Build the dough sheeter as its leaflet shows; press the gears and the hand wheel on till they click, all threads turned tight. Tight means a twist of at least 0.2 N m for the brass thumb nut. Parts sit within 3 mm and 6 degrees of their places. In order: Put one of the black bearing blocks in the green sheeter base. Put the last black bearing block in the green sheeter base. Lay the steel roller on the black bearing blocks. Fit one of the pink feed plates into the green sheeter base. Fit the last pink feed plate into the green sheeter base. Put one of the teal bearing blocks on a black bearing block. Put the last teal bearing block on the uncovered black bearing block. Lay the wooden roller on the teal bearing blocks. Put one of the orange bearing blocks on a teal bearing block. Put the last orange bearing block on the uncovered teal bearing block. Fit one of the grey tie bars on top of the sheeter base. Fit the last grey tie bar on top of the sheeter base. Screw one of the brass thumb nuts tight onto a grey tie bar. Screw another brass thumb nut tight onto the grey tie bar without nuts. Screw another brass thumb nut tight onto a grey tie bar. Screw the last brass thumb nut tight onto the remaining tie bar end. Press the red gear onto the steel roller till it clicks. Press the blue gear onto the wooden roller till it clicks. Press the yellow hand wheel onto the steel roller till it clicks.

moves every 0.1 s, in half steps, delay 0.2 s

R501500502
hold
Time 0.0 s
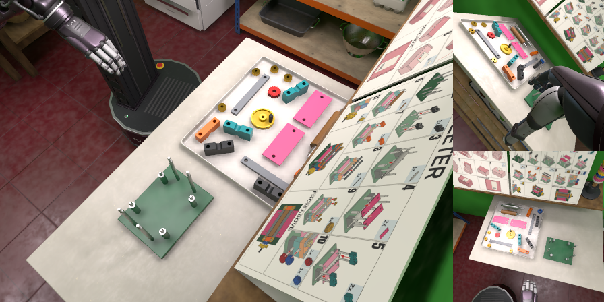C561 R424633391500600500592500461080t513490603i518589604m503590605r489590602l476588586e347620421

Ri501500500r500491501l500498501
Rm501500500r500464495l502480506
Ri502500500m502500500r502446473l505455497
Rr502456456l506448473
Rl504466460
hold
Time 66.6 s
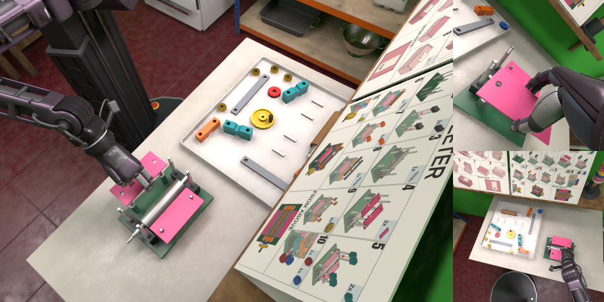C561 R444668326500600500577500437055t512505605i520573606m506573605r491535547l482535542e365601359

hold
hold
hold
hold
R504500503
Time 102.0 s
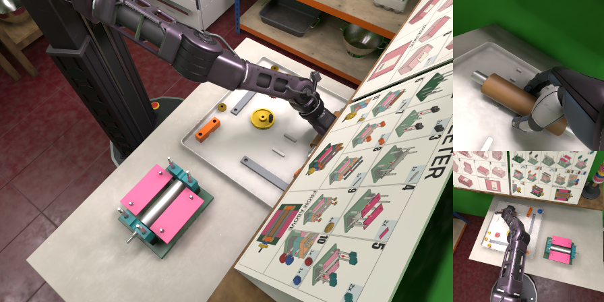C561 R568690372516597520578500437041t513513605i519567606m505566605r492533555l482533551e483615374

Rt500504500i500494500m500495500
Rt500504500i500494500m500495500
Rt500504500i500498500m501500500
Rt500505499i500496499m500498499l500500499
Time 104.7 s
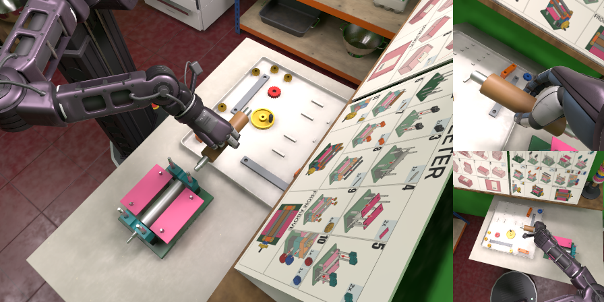C561 R488648343517597520577499436030t513517604i520560606m505560605r491535547l482535543e395604341

R401498437
R407512432e425514547
R414524428e442514541
R425542432e460516533
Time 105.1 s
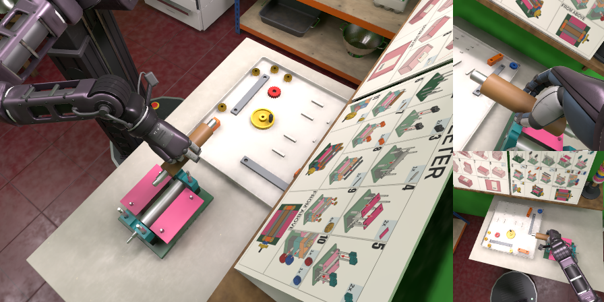C561 R470647332517597520577499437030t513517604i520560606m505560605r491535547l482535543e376608350

R439560443e476516523
R458572460e489518514
R480572481e500516504
R494554496e504514500
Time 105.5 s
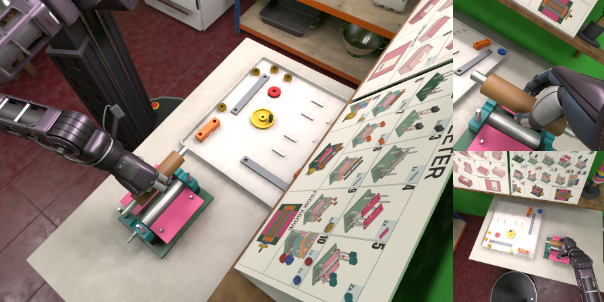C561 R456657319517596520577500437030t513517604i520560606m505560605r491535547l482535543e370612356

R502526504
hold
hold
hold
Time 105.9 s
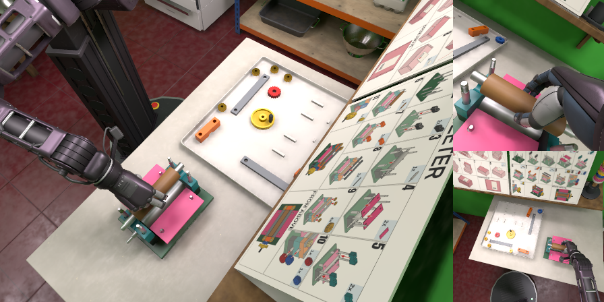C561 R454666318517597520577500437030t513517604i520560606m505560605r491535547l482535543e371614356

hold
hold
R504498503
R505498502
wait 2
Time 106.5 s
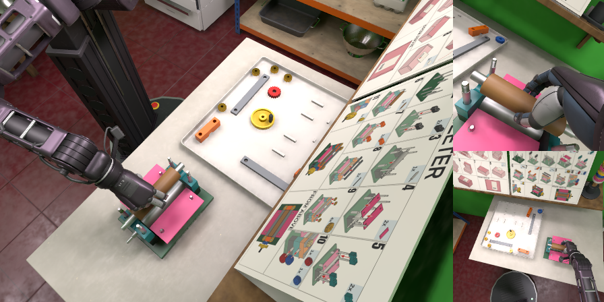C561 R455666318517597520577500437030t513517604i520560606m505560605r491535547l482535543e371614356

hold
R501512502
R500524500499500503500
R502528499
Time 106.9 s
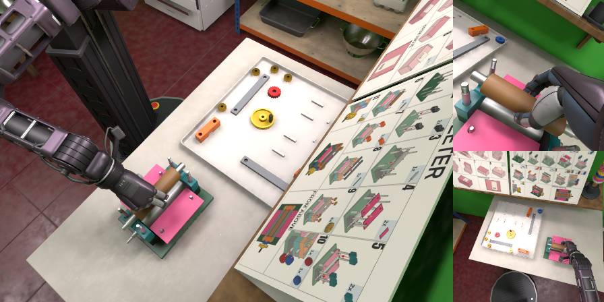C561 R455667318517597520577500437030t513517604i520560606m505560605r491535547l482535543e371614355

R503524501
R501520502
R501514502
R501506502
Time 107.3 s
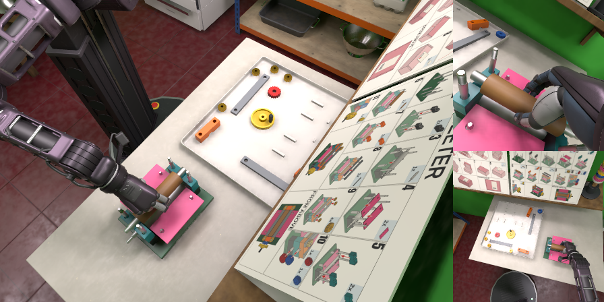C561 R455672318516597520577500437030t513517604i520560606m505560605r491535547l482535543e372614355

R502502504
hold
hold
hold
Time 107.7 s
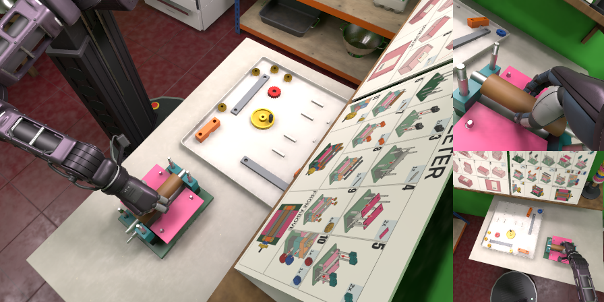C561 R455673318516597519577500437031t513517605i520560606m506561605r491535547l482535543e372615355

Rt502509499i499495499m500496499r500501500
Rt499500500i500499500m500499500r500500499
Rt500498500i500502500m500502500r500499500
Rt500496500i500504500m500504500r500499500
Rt500490500i500512500m500511500r500500501l500500501
Rt500479500i500522500m500521500r500499503l500499503
Rt500477499i500522499m500524500r500500506
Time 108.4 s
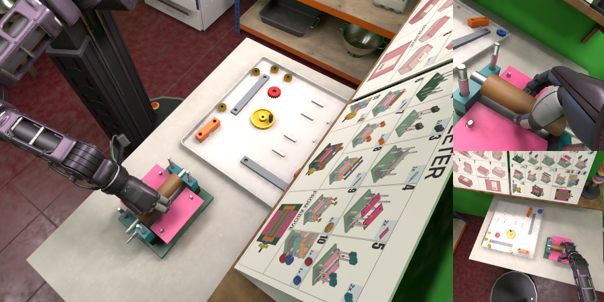C561 R455673318516597519577500437040t513512605i520565606m506565605r492534547l482535543e372615355

Rl501499504
Ri500507498r500500503l501499503
Rr500500502l500499503
Rr500500502
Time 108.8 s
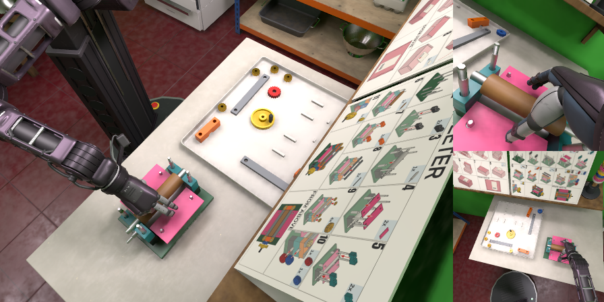C561 R455673318516597519577500437080t513491603i520587605m506589606r492534553l482533548e372615355

hold
hold
Rr500500501l501500501
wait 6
R503498501
hold
R503486501
R501466502e495494503
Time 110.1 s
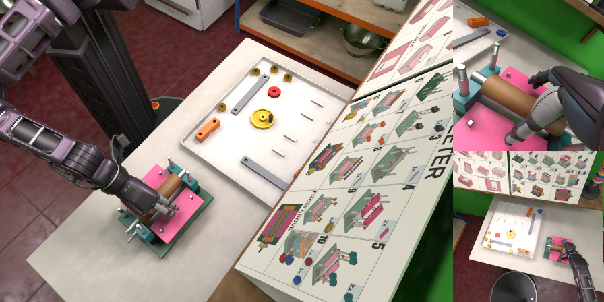C561 R455673318516597519577500437080t513490603i520589604m506589605r492534556l482533550e373615355

R505446511498492501500e493492503
R513438527496482502500
R520438541496472502500
R524444550496466502500
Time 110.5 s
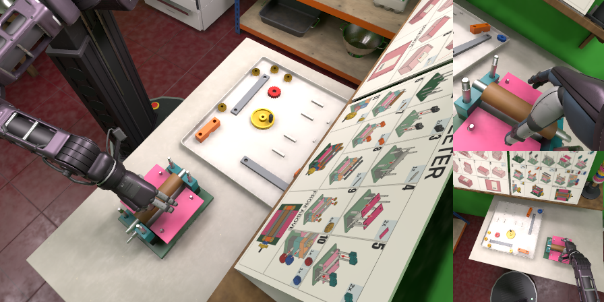C561 R456663321514597519582500443080t513490603i520589604m506589605r492534556l482533550e371613355

R527454556495462503500
R530462557495460503500
R527474556495460503500e518498487
R527484556495460503500
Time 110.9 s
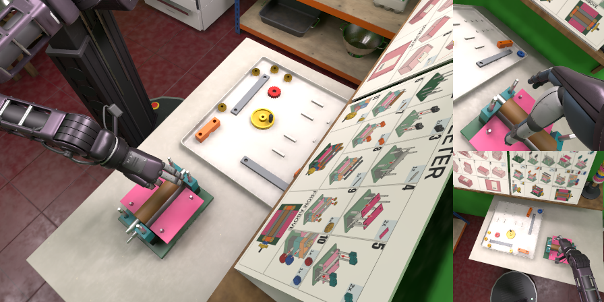C561 R461654331507598518594500466080t513490603i520589604m506589605r492534556l482533550e373609353

R527496556495462503500
R526504554494462501500
R527510556494462501500
R527516556494462501500
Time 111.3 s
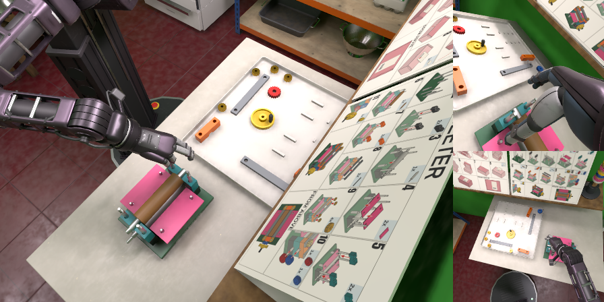C561 R465653342501599515600500492080t513490603i520589604m506589605r492534556l482533550e376608350

R525522557494462501500e527502482
R525526557493460499500
R525526557495460498500
R527528556495462498500
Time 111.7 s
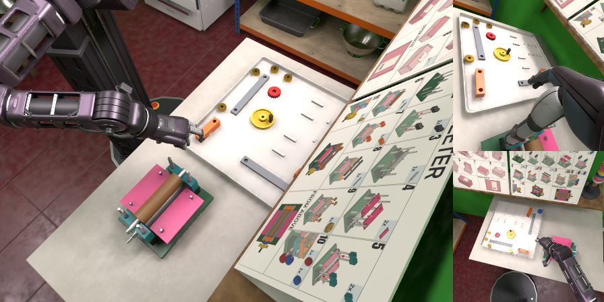C561 R470658353498600510598500520080t513490603i520589604m506589605r492534556l482533550e382608347

R525530557495462498500
R525530557495462498500
R525530557495462498500
R524530555494462496500
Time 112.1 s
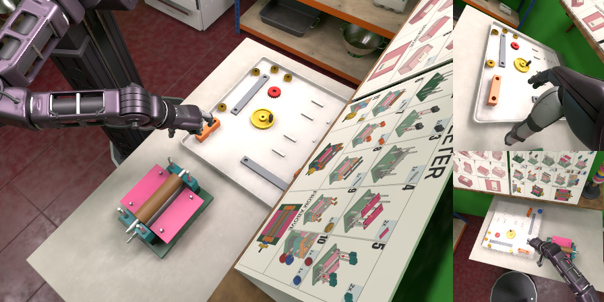C561 R474663362497600506591500542080t513490603i520589604m506589605r492534556l482533550e391605342

R524530555494462496500
R524530555496462495500e573478480
R522536549496466495500
R515546535496476497500
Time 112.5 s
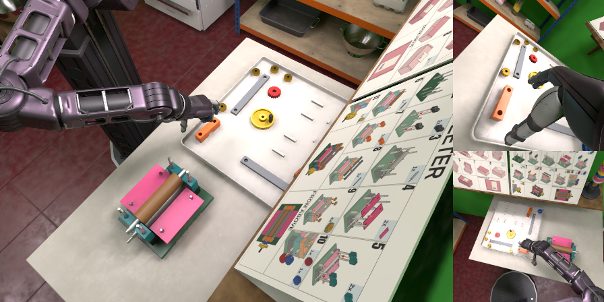C561 R479669373498600501577500564080t513490603i520589604m506589605r492534556l482533550e405602338

R507540519499488498500
R502522508
hold
hold
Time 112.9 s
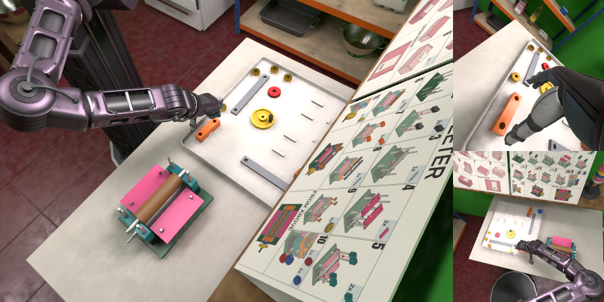C561 R481677377500600500569500573080t513490603i520589604m506589605r492534556l482533550e414601337

hold
hold
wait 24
R501526502
R501552502
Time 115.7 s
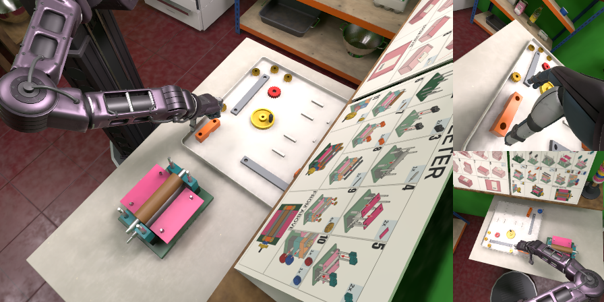C561 R481677377500600500569500572080t513490603i520589604m506589605r492534556l482533550e414601337

R500564500e538510501
R500556500e532514502
R499534503e519512502
Re507506501
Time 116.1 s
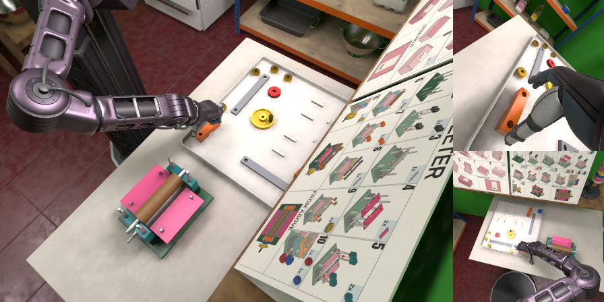C561 R481686377500600500569500572080t513490603i520589604m506589605r492534556l482533550e420602336

hold
hold
hold
hold
